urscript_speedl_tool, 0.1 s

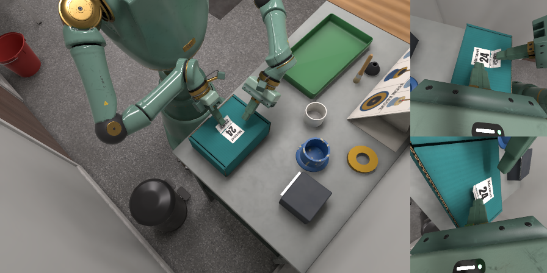R -64 933 453, 43 76 -49, 54 -65 -54, 0. L 23 905 452, -52 67 -53, -71 0 70, 0. Base. Camera 1053, -12 91 39, 99 13 0

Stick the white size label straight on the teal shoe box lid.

speedl(in_tool([0.000, 0.000, 0.000, 0.00, 0.00, 0.00]), a=5) # right
rq_move(255) # right
speedl(in_tool([0.040, 0.013, 0.153, -0.04, 0.01, 0.02]), a=5) # left
rq_move(255) # left
set_base([0.000, 0.000, 0.00])
